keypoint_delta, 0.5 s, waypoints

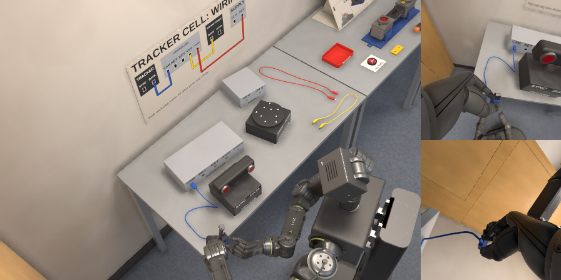R -87 1543 676, -83 1 55, -54 -27 -80, 15, tips 13 20 105, 13 60 106, 6 36 62, -8 33 55, -18 33 50. L -114 1530 694, 55 69 47, 83 -44 -33, 2, tips 13 -28 104, 13 -49 105, 6 -38 54, -8 -36 48, -19 -35 44. Base. Camera 1663, -9 79 60, 99 11 0

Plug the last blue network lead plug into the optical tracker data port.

R486497510503506503497505496t500500500i500500500m500500500l500500500 L500500500496502501504498498t501493498i501507498m500500500r500500500l500500500 B500500500
